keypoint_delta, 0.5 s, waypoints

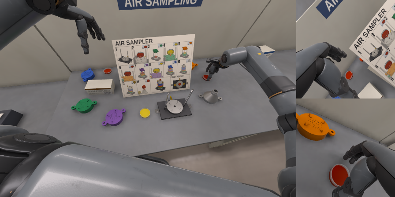R 421 460 535, 0 100 -1, 36 0 93, 75, tips 17 1 123, 28 93 125, 6 93 124, -13 40 67. L -226 201 427, 0 100 0, -20 0 -98, 96, tips 17 13 122, 29 -106 123, 6 -107 125, -18 -107 121. Base. Camera 497, 0 81 58, 100 0 0

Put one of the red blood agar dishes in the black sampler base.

R500526500502499505499499496t500500500i500500500m500500500r500500501 L500500500
